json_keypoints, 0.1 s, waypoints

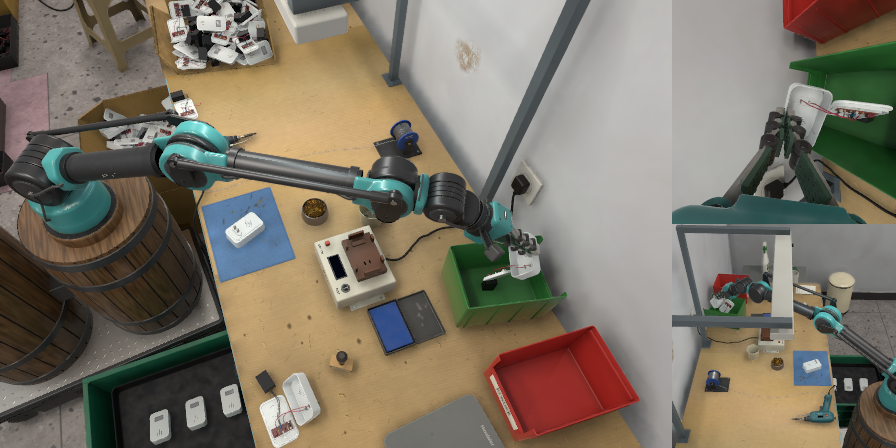R 1111 -707 191, 69 -43 -59, -50 31 -81, 1. Camera 551 -955 1028, 22 48 -85, 90 -43 -1
{"arm": {"points": [1028.9, -654.9, 261.3, 1116.3, -709.7, 199.1, 1106.1, -703.3, 182.4]}}

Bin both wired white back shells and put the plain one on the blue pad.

{"arm": {"points": [1031.6, -658.6, 196.1, 1119.5, -713.6, 134.9, 1109.5, -707.3, 118.2]}}
